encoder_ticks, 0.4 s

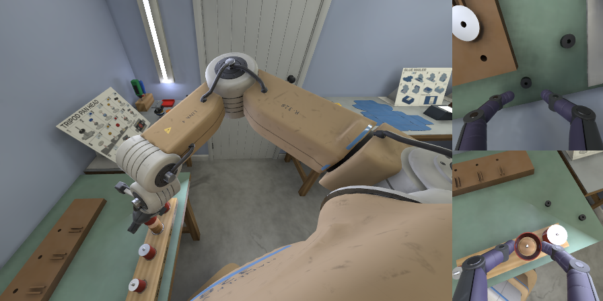R joints 102 -3 -108 106 -61 -23 -105, 389 27 157, 42 27 -87, 54 -84 0, 34, tips 0 -25 146, 0 25 146. L joints 91 60 -117 72 -62 4 57, 400 541 55, 6 6 -100, -68 74 0, 40, tips 0 29 146, 0 -28 146. Torso joints 586. Base. Camera 84 -46 611, 58 -44 -69, -60 -80 0
3212,2009,814,3254,1354,1786,853,34,0,-25,146,0,25,146,3089,2727,717,2865,1338,2093,2694,40,0,29,146,0,-28,146,586,0,0,2048

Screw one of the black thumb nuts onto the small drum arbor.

3212,2009,814,3254,1354,1786,853,19,0,-17,144,0,13,143,3082,2726,717,2869,1347,2085,2697,41,0,29,146,0,-28,146,586,0,0,2048
